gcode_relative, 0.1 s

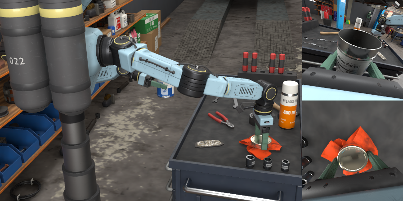R 39 -764 935, 0 0 -100, 96 27 0, 84. L 298 -341 1053, -6 -96 -26, -100 6 0, 77. Camera -1416 -724 1709, 89 24 -39, 24 -97 -4

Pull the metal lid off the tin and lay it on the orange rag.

T1 G91 G1 X0.0 Y0.0 Z0.0 A0.0 B0.0 C0.0 S74.4
T2 G91 G1 X0.0 Y0.0 Z0.0 A0.0 B0.0 C0.0 S67.0
